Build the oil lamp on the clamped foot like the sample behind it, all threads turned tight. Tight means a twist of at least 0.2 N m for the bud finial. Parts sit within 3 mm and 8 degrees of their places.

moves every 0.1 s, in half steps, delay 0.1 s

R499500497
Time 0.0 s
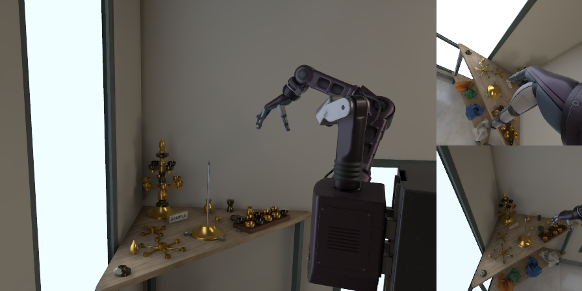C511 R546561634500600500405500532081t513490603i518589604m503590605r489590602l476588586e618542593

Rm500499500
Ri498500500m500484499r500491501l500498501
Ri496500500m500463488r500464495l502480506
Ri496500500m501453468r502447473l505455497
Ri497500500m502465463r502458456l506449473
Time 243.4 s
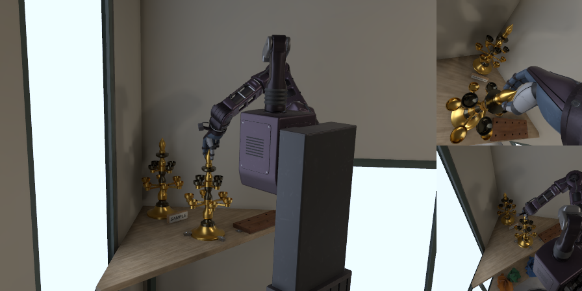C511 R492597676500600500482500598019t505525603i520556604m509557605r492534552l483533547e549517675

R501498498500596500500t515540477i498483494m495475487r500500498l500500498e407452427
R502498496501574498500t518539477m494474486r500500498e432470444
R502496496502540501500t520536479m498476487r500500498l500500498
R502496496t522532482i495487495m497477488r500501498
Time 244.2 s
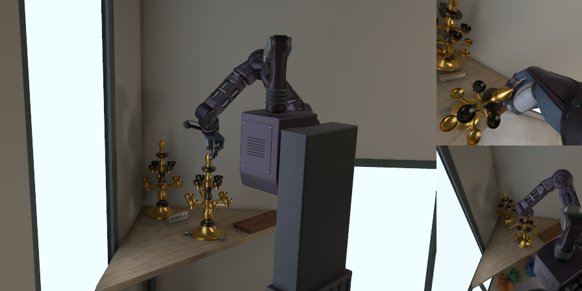C511 R494597675500600501531499595007t510529602i520558605m504540598r492535548l482534543e536510664

Rt500504499i499496499m499506503r500499500
Rt496498500i500499500m497507503r501499501
Rt497496500i501502500m498509503
Rt499492500i501503500m498512504l500499501
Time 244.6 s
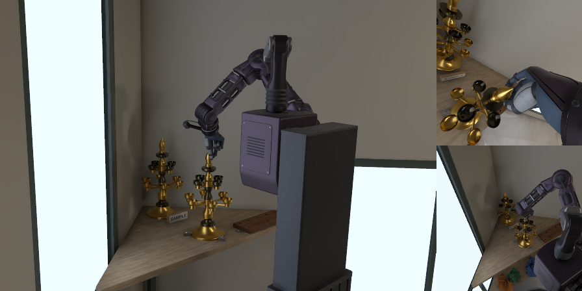C511 R494597675500600500531500595012t506527602i520561605m503542599r492534548l482534543e536510664

Rt503482501i500514500m498526505r500500502
Rt505485502i500515500m501530506r499500505l500499504
Rt505490501i499510500m502533504
Rt504496501i500498500m504509501r500499503
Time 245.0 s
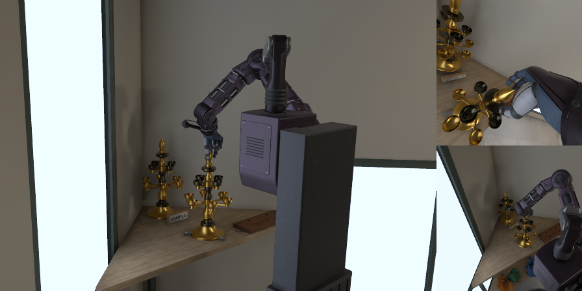C511 R492597676500600500531500595050t510511604i520575605m503572605r492534552l482533547e536510664

Ri500493500m502497500r500500502l500500501
R500492494r500500502l500500501
R500470496
R500446496l501500501e521464476
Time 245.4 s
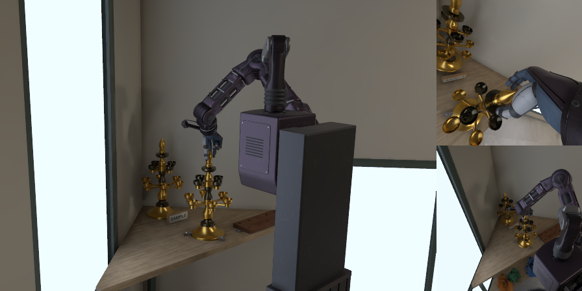C511 R492593676500600500531500595047t512510605i520569605m505570605r492534555l482533548e537509664

R504432491r500500501l501500501e525450461
R512430481l500500501e531450461
R528432464m501499500l500500501
R544436451e551450456
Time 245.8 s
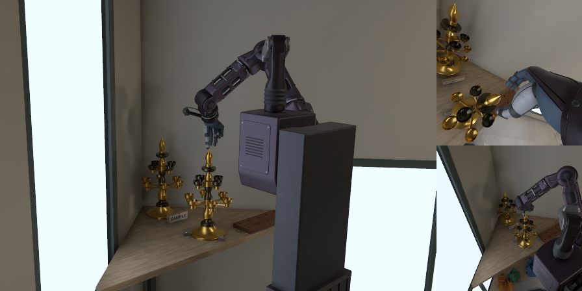C511 R496580672499600500530500595047t512510605i520569605m505569605r492534556l482533549e543500657

R550446443e549448444
R547454444e547456450
R537464452e540472467
R526474468
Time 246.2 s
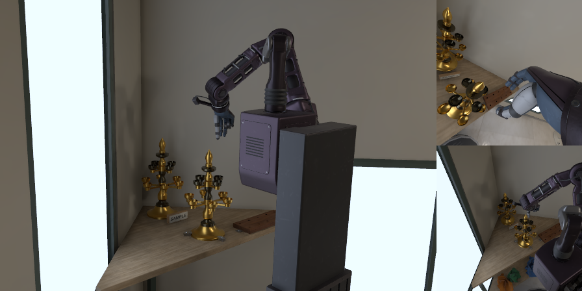C511 R504572663499600501530500595046t512510605i520569605m506569605r492534556l482533550e553491648

R513486484
hold
R499500497
hold
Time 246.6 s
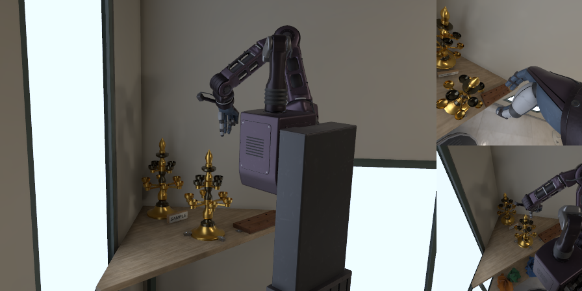C511 R506571661500600500530500595046t512510605i520569605m506569605r492534556l482533550e555490647

hold
hold
hold
hold
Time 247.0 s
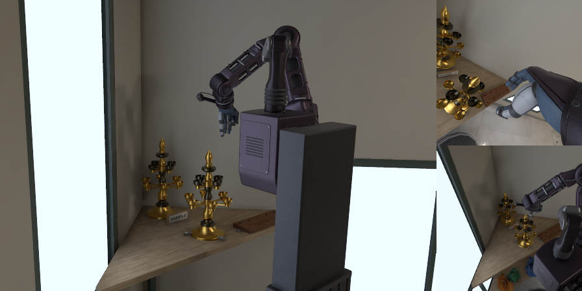C511 R506571661500600500530500595046t512510605i520569605m506569605r492534556l482533550e555490647

hold
hold
hold
hold
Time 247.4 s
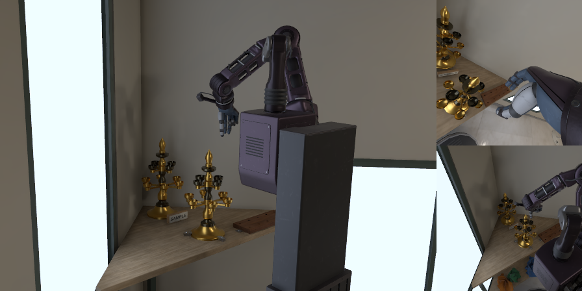C511 R506571661500600500530500595046t512510605i520569605m506569605r492534556l482533550e555490647

done
